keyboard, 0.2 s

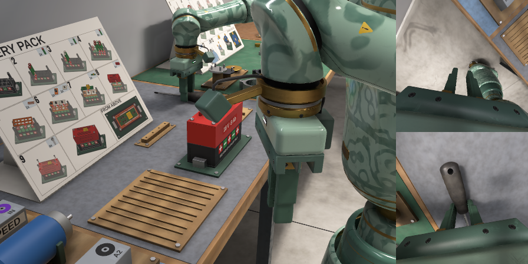R -33 458 1232, 0 100 1, -49 1 -87, 27. L 94 291 424, 0 100 0, -6 0 100, 21. Base. Camera 467, 0 42 91, 100 0 0

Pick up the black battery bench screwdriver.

R> x9
